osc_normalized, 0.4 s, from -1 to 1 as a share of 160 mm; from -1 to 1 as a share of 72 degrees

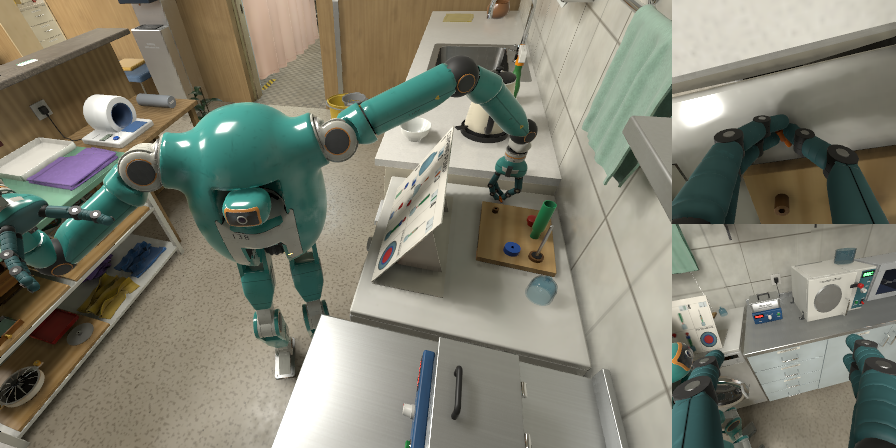R 330 -278 372, 54 76 -37, 80 -60 -6, 126, tips 0 -75 146, 12 74 147, -12 74 147. L 1 779 19, 0 1 -100, 66 75 1, 0, tips 0 8 145, 12 -3 145, -12 -12 147. Base. Camera 791 148 777, -71 6 -70, 15 99 -7

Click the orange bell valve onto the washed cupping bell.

[0.000, 0.000, 0.000, 0.000, 0.000, 0.000, -1.00, 0.000, 0.000, 0.000, 0.000, 0.000, 0.000, 0.000, 0.000, 0.000, 0.002, -0.008, 0.108, 0.013, 0.033, -0.007, 1.00, 0.000, 0.000, 0.000, 0.000, 0.000, 0.000, 0.000, 0.000, 0.000, 0.000, 0.000, 0.000]
